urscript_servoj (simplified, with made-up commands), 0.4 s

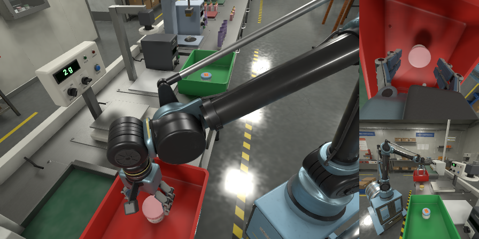R joints -74 11 110 -1 90 119, 423 584 97, 0 0 -100, -70 -71 1, 94. Camera 138 588 636, 68 -28 -67, -45 -89 -8
servoj([-1.2986, 0.1882, 1.9277, -0.0104, 1.5726, 2.0769])
rq_move(55)

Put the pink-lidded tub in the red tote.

servoj([-1.2993, 0.1483, 1.7651, -0.0092, 1.5726, 2.0776])
rq_move(4)
